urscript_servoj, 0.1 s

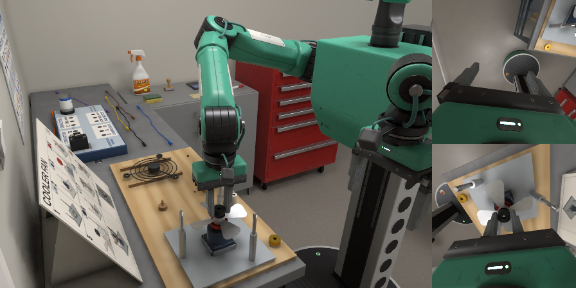R joints 108 0 -116 76 -65 71 165, 609 91 128, 0 0 -100, 99 -13 0, 28. L joints 112 73 -91 123 107 -103 52, 436 356 264, 0 0 -100, 0 -100 0, 110. Torso joints 626. Base. Camera 904 649 605, -41 -80 -44, -89 45 1
servoj([1.8802, -0.0031, -2.0165, 1.3202, -1.1399, 1.2392, 2.8865]) # right
rq_move(190) # right
servoj([1.9575, 1.2746, -1.5963, 2.1543, 1.8592, -1.7918, 0.9097]) # left
rq_move(0) # left
set_torso([0.626])
set_base([0.000, 0.000, 0.0000])

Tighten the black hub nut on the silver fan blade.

servoj([1.8796, -0.0039, -2.0163, 1.3184, -1.1392, 1.2408, 2.8856]) # right
rq_move(155) # right
set_base([0.000, 0.000, -0.0002])
